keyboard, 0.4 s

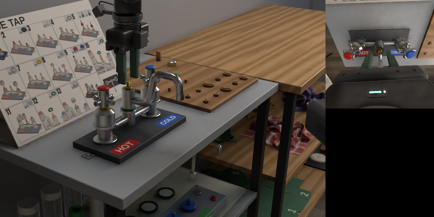R -77 397 1104, 0 100 0, 51 0 86, 41. Base. Camera 546, 1 40 92, 100 -1 0

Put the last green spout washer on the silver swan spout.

> d15 r54 w48
